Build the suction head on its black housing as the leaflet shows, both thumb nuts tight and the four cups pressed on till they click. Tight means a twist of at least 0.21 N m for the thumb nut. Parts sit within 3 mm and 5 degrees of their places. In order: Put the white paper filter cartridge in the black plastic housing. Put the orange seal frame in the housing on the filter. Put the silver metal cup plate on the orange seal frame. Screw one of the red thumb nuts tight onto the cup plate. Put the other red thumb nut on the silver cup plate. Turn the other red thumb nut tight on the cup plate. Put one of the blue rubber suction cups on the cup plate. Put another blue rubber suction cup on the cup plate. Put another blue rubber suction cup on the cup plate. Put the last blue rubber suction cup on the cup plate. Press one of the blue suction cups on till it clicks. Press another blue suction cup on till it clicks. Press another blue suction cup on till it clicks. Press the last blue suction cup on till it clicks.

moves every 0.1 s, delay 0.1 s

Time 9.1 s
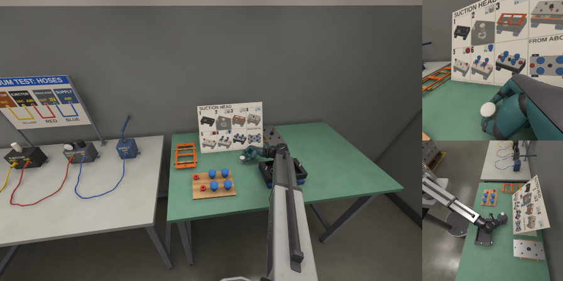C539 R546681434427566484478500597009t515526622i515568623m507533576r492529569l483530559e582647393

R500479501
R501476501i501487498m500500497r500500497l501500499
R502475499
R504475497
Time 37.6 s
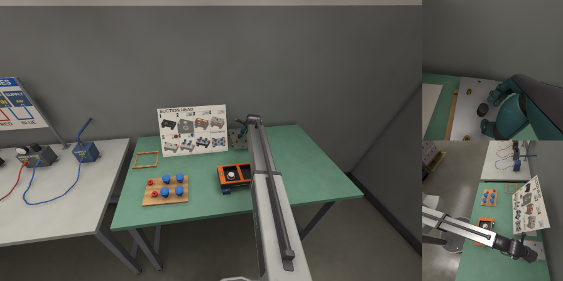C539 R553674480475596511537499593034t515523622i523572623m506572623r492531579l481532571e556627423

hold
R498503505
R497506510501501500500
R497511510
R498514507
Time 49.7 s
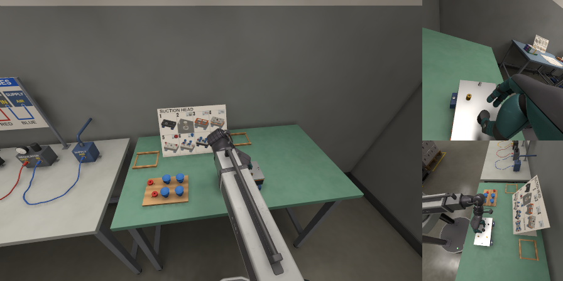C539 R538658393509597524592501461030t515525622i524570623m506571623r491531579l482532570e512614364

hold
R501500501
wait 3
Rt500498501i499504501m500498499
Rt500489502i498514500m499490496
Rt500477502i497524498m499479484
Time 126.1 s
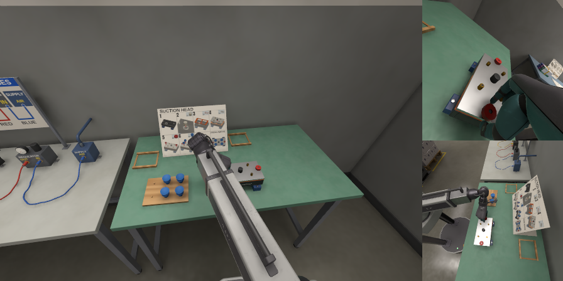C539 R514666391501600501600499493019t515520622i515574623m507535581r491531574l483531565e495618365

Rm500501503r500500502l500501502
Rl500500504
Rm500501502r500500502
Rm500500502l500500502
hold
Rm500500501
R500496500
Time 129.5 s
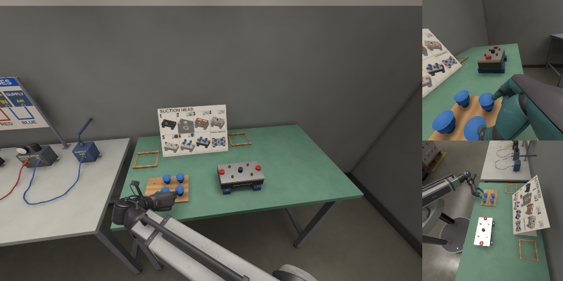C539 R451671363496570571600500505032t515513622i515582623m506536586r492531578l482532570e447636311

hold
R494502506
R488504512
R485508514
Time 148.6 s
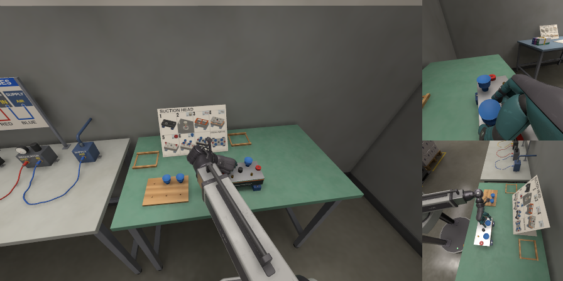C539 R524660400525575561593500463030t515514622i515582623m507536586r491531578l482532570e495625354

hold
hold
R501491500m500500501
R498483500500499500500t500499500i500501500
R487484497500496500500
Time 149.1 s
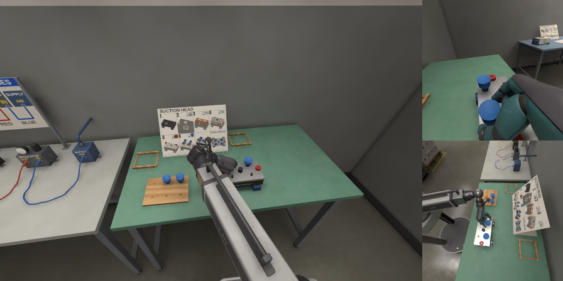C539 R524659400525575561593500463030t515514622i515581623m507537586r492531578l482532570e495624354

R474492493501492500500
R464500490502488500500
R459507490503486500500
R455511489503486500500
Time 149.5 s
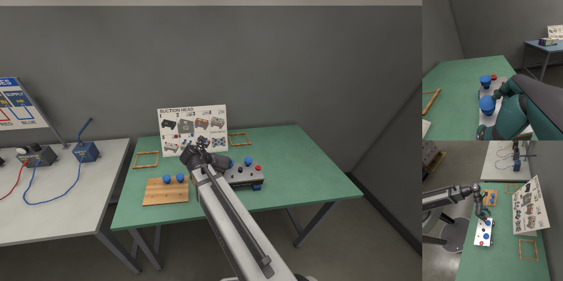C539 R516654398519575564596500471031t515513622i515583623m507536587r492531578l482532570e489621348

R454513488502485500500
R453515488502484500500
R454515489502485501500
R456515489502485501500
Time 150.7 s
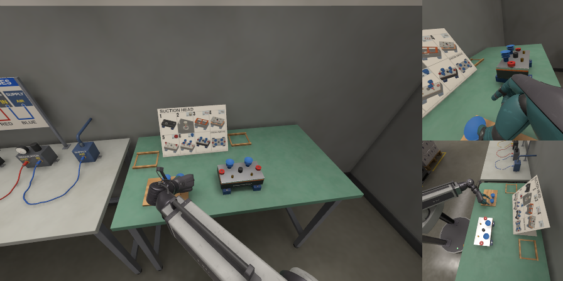C539 R467671386484568572597499523032t515513622i515583623m507536587r492531578l482532570e467637324

hold
R494501507
R487504512
R484509513
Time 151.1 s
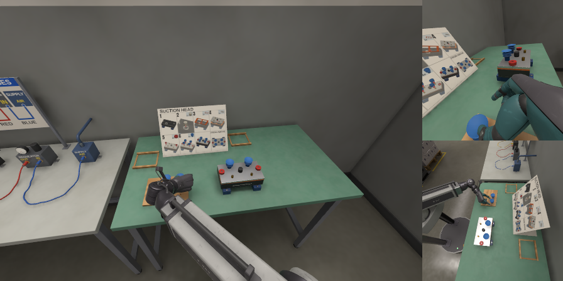C539 R465672387484568571597500523032t515513622i515583623m507536587r492531578l482532570e466637325

R486512511
R492513507
R498512503
R501508501
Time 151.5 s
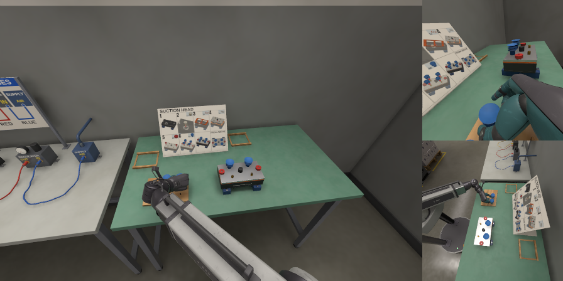C539 R460677391484568571597500523032t515513622i515583623m507536587r492531578l482532570e460641329

hold
hold
Rt500502500
Rt500505500i500496500
Rt500509500i500493500
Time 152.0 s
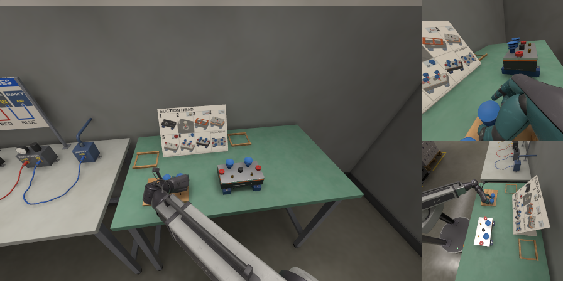C539 R460678391484568571597500523030t515514622i515582623m507536587r492531578l482532570e460643330

Rt500510500i500490500
Ri500491500
Rt499500500i500498500
Rt500494499i500498500m500499499r500500499
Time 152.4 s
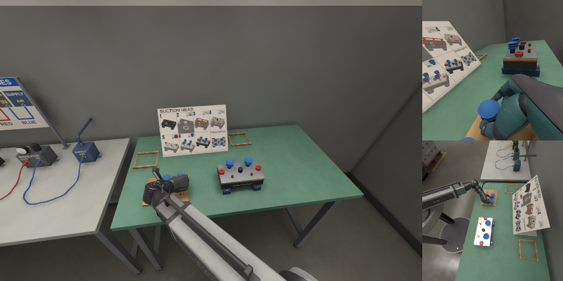C539 R460678391484568571597500523019t515521623i515574623m507536587r492531578l482532570e460643330

Rm500499498r500499498l501500499
Rt500501499i500494499
Ri500495500m500500498r500499498l501500499
Rt500501500i500499500m500501501r499501501l500501502
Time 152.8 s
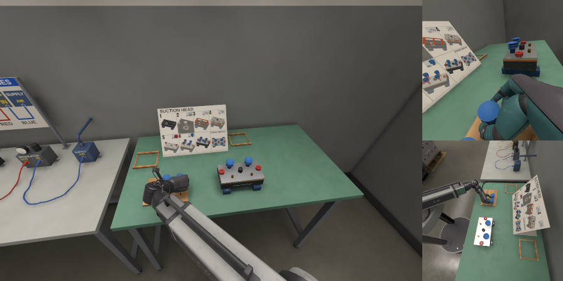C539 R460678391484568571597500523020t515517622i515570623m507536585r492531577l482532569e460643330

R501499501t500501500i500499500m500500501r499500500l500501501
R501492501t500503500i500497500m499500500r500500499
R501485501i500496500m500499499l501500499
R501482501m500499498r500500498
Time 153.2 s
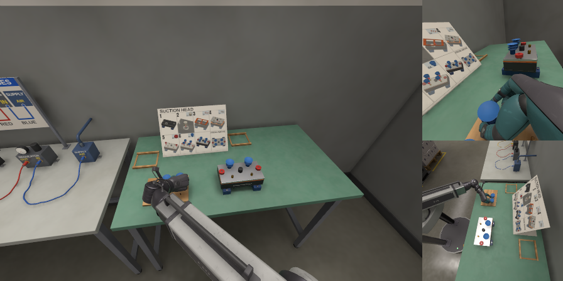C539 R460676391484568571597500523020t515518622i515570623m506536586r491531577l482532570e460642329

R501481501
R500480501
R501480501i500498500l501500500
R503479501500501500500
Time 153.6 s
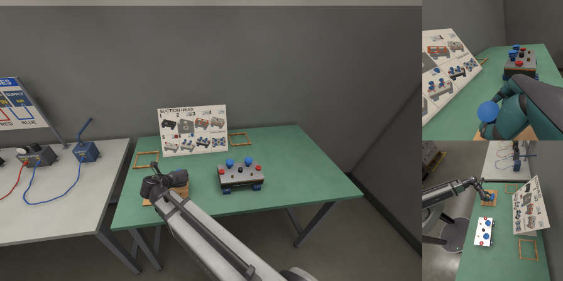C539 R460667391484568571597500523019t515518622i515569623m506535584r491531576l482532569e460635329

R506479501500502500500
R512479501501504500500
R518480500501506500500
R525483500500509500500
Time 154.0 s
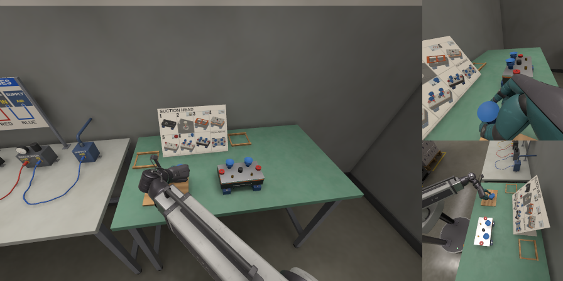C539 R464658391487568572598500519019t515518622i515569623m506535584r491531576l482532568e461628330

R531487499500511500500
R537490499500512500500
R540492499500513500500
R543494500500515500500
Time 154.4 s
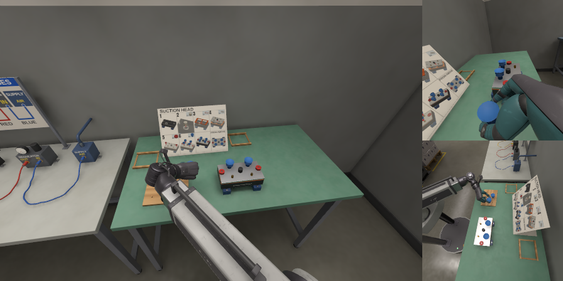C539 R478653390498568573600500503019t515518622i515569623m506535584r491531576l482532568e467623331

R546496500500517500500
R549498499500517500500
R551499499500518499500
R553500499500518499500
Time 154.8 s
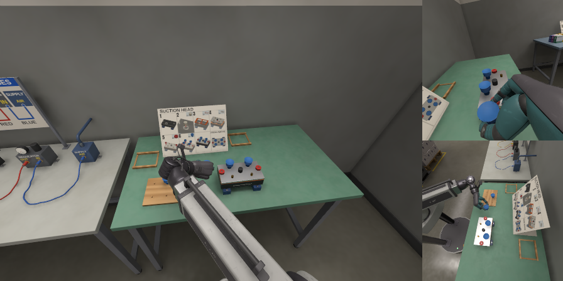C539 R498651389514568572598501480019t515518622i515568623m506535584r491531576l482532568e477621335

R553500500500519500500
R552500500500518500500
R550501500500518499500
R548502499500517499500
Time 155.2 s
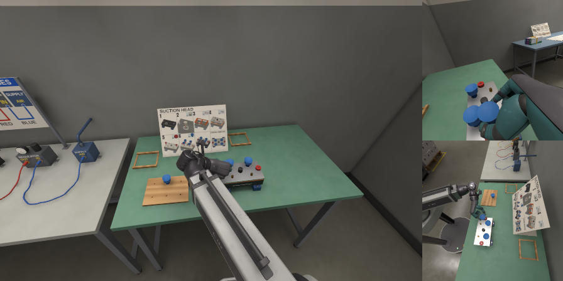C539 R521651388532568566589501455019t515518622i515568623m506535584r491531576l482532568e489621342

R545502500500516500500
R542502500500514500500
R539502500500513500500
R535503500499512499500
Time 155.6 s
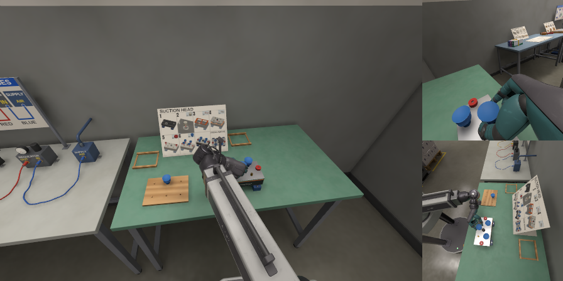C539 R540652387546568557577501437019t515518622i515568623m506535584r491531576l482532568e501621350

R530504501499511499500
R520508501500508500500
R511511501
R505508501
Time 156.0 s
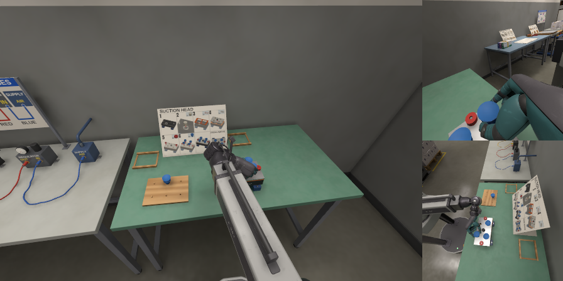C539 R550654386553568550569500427019t515518622i515568623m506535584r491531576l482532568e510623355

hold
hold
hold
R500501500501501500500
R500501500503501501500
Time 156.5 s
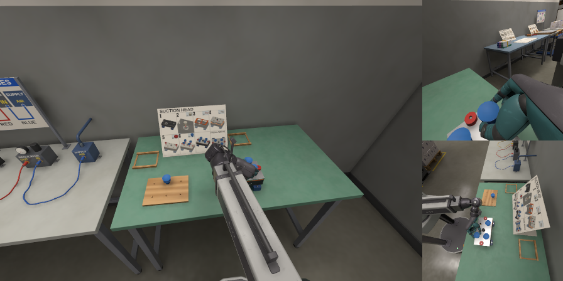C539 R551656386553568550568501427019t515518622i515568623m506535584r491531576l482532568e511625356

R500502500503500501500
R501504500
R501505501
R501504501
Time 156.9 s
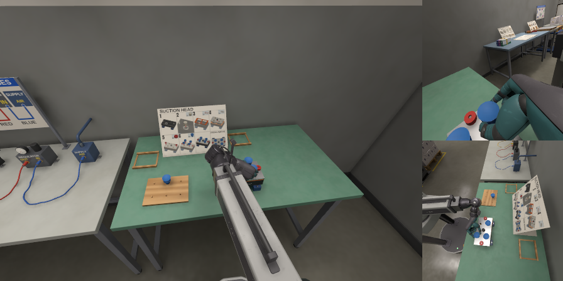C539 R551657386553567552568504427019t515518622i515568623m506535584r491531576l482532568e511625355

R501504501
R501505501
R500504501
hold
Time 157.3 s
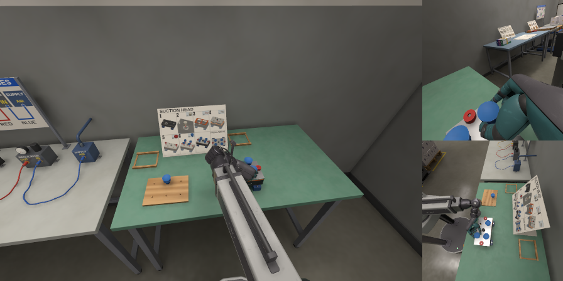C539 R551659386553567552568504427019t515518622i515568623m506535584r491531576l482532568e511627355

hold
hold
R501503501
R501505501i500499500
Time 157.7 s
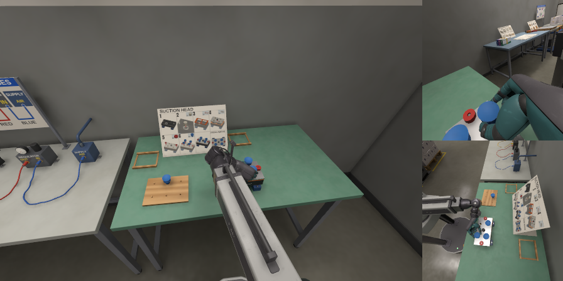C539 R551659386553567552568504427019t515518622i515568623m506535584r491531576l482532568e511627355

R501504501t500501500
Rt500499500i500501500r500500499l500500499
Rr500500499l501500500
Rt500499500i500501500r500500501l500500501
Rt500499500i500501500r500500501l500500501
Rt500497500i500503500
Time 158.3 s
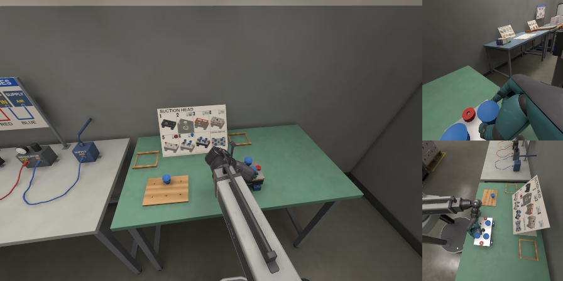C539 R551660386553567552568504427021t515516622i515570623m506535584r491531577l482532569e511628355

Rt500494500i500508500m500500501
Rt500494500i500511500m500501502l500501501
Rt500497500i500508500r500500501l500501502
Rt500501500
Rm500500501
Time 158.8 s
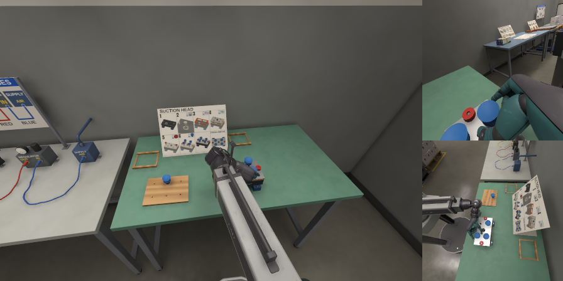C539 R551660386553567552568504427032t515511622i515580623m507536586r491531577l481532569e511628355

Rt500503500m500500501
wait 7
R501491500
R498483500
R487484500500497500500
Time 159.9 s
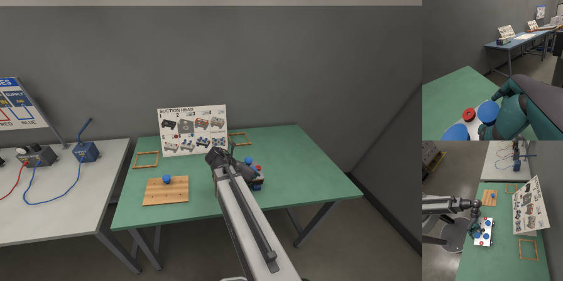C539 R551659386553567552568504427030t515514622i515581623m507536587r491531578l481532570e511627355

R474489500500493500500i500502500
R464496499500490500500t501507499i501495500m500500498r500500498l501500499
R460502499500489500500t500499500i500501500m500501500r500500499l501500500
R457505499500489500500t500505499i500496500m500500499l501500500
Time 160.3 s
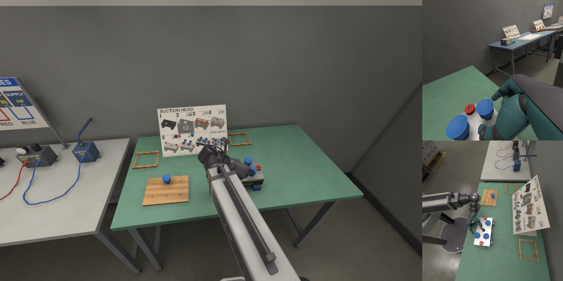C539 R541654386548567557574504433028t515516622i515581623m507536586r491531578l482532570e503623351

R455506499500489500500t500496500i500503500m500500501r500500501l500500501
R452508498499488500500i500502500
R451509498499487500500
R450509499500486500500
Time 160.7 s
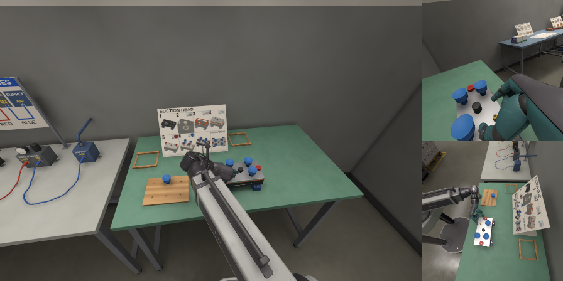C539 R521656385539567563584503446029t515515622i515581623m507536587r492531578l482532570e489625344

R449510499500486500500
R449511499499487500500
R449510499499487500500
R449510499499486501500
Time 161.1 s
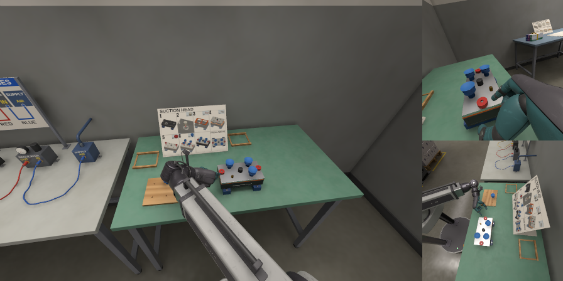C539 R498660384527567570593501463031t515513622i515582623m507536587r492531578l482532570e474629338

R450510499499486501500
R452510499499487500500
R454510500499488500500
R456509500499488501500
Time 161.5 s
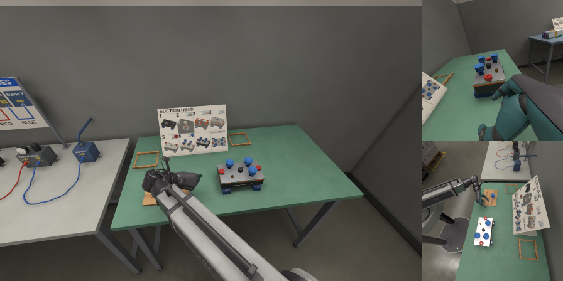C539 R476664384513567573598501481031t515513622i515582623m507536587r492531578l482532570e460632333

R458508500500488501500
R461508499500489500500
R464509500499490500500
R474509501499493500500
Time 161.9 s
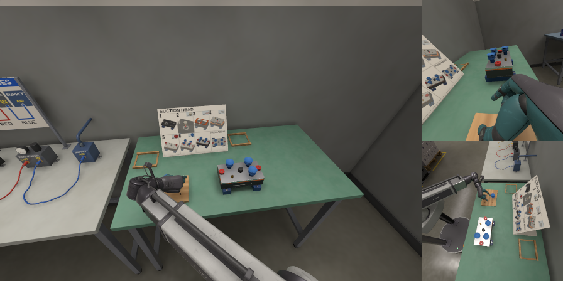C539 R457668383502567574600500497031t515513622i515582623m507536587r492531578l482532570e448635329

R484508501500495501500
R493505500
hold
hold
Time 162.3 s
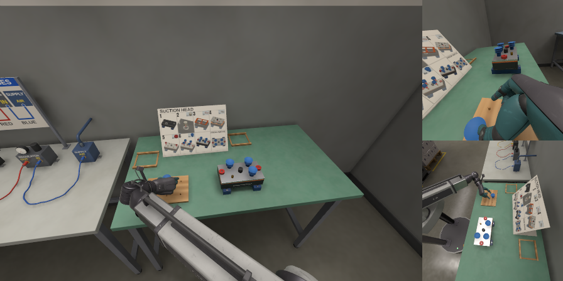C539 R449671383496568574600500505031t515513622i515582623m507536587r492531578l482532570e444638327

hold
R494501508499500500500
R488504514
R486508515
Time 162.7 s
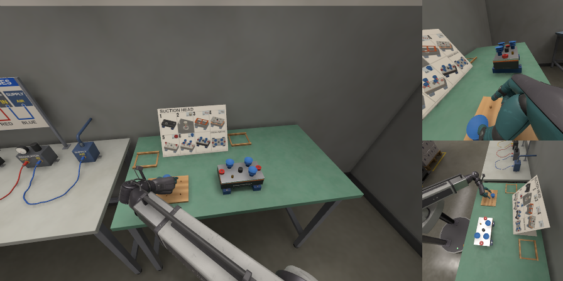C539 R447671385496568573600501505031t515513622i515582623m507536587r492531578l482532570e443638328

R488512513500500499500
R493513509
R498513504
R501507501
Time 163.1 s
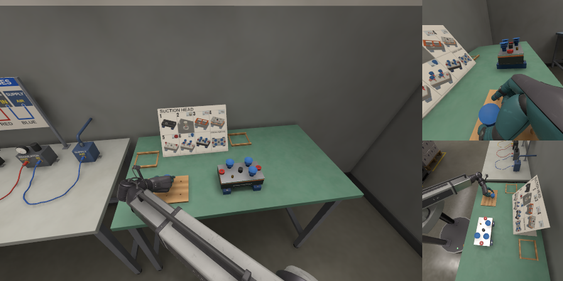C539 R442677389497568573600499505031t515513622i515582623m507536587r492531578l482532570e437642333

R501502500
hold
Rt500503500
Rt500507500i500496500
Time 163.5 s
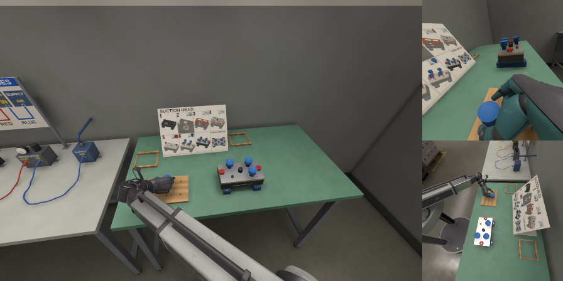C539 R442678389497568573600499505031t515513622i515582623m507536587r492531578l482532570e437643333

Rt500510500i500493500
Rt500509500i500491500
Rt500502500i500495500
Rt500497500i500500499m500500499r500500498l501500499
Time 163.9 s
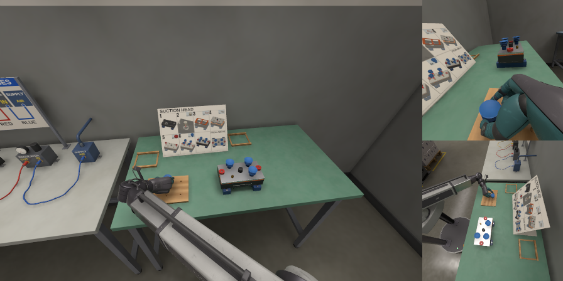C539 R442678389497568573600500505019t515522622i515575623m507536587r492531578l482532570e437643333

Ri500501500m500499498
Rt500503500i500497500r500499497l501500499
Rt500504499m500499498l501500499
hold
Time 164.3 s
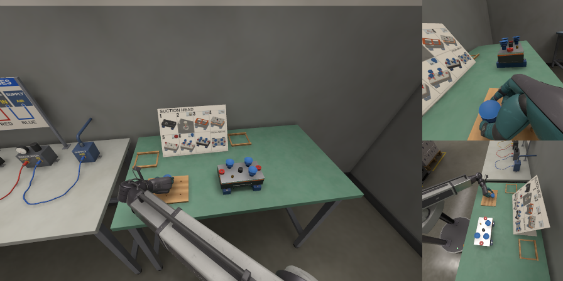C539 R442678389497568573600500505019t515521622i515574623m507535585r492531577l482532569e437643333

Ri500497500
R501496501t500503500
R501489501
R506483500500501500500t500504500i500496500
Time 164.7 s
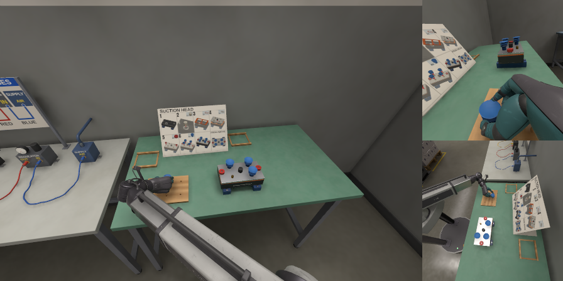C539 R442677389497568573600500505017t515522622i515573623m507535584r492531576l482532568e437643333

R515480497500504500500
R527482493500507500500
R539485490500509500500
R547487489500511500500
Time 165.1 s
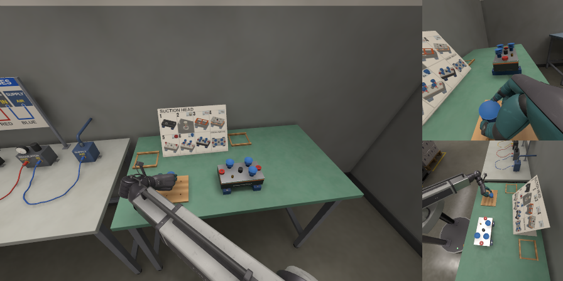C539 R449670387500568573600500500018t515521622i515572623m507535584r492531576l482532568e441636333

R550488490500513500500i500498499
R552489492500514500500
R553489493500514500500
R553488495500513500500m500500501
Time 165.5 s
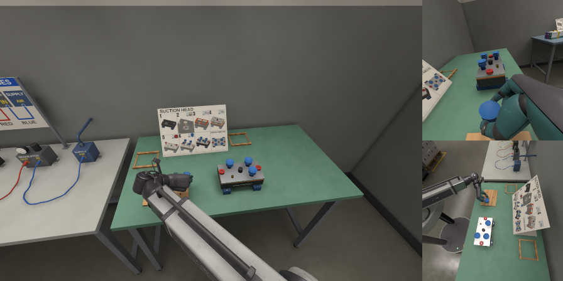C539 R470664382512568572598500483017t515521622i515572623m507535584r492531576l482532568e455632332

R553488498500513499500l500500501
R553489501500514499500
R553489503500514499500
R553488505500514500500r499500500
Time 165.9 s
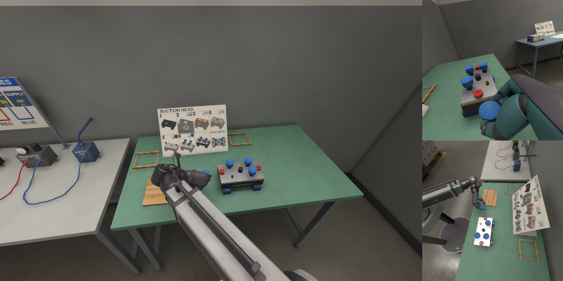C539 R495659380527568568593500462017t515522622i515572623m507535585r492531576l482532569e470628335

R553488507500514500500
R551490508500513499500
R547492509500511499500
R537497508500509499500
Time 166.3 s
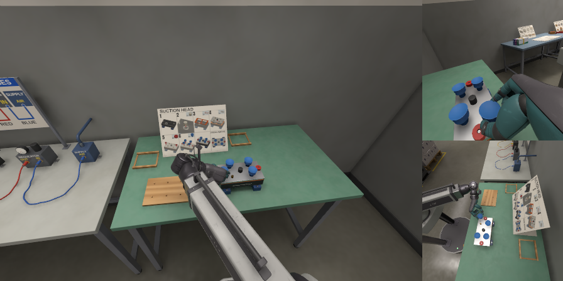C539 R517654382539568561584500446017t515522622i515572623m507535585r491531576l482532569e484624342

R523505506500506499500
R511508503
R504505502500501500500
hold
